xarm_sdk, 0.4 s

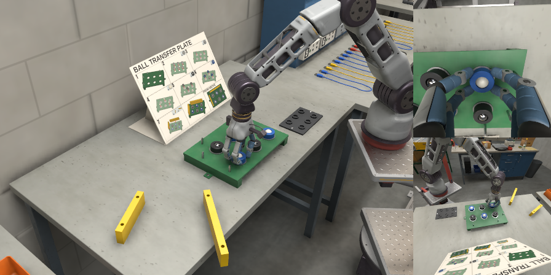R 845 202 57, -1 0 -100, 60 80 0, 30, tips 20 -23 145, 18 24 146, -18 23 145, -18 -23 146. Base. Camera 925 1269 892, 2 -81 -58, -100 -3 1
arm.set_servo_cartesian([845.4, 202.2, 56.7, -179.8, -0.2, 143.0])
arm.set_gripper_position(203)
arm.move_thumb(20.0, -22.5, 145.4)
arm.move_index(18.4, 23.6, 145.5)
arm.move_middle(-18.4, 23.0, 145.1)
arm.move_ring(-18.4, -23.2, 145.6)
base.move(0.0, 0.0, 0.0)

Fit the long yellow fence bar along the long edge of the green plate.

arm.set_servo_cartesian([845.4, 202.1, 55.7, -179.7, -0.2, 143.0])
arm.set_gripper_position(299)
arm.move_thumb(18.3, -29.8, 146.7)
arm.move_index(18.4, 30.7, 146.7)
arm.move_middle(-18.4, 30.6, 146.4)
arm.move_ring(-18.4, -30.7, 146.1)
base.move(0.1, 0.1, 0.0)
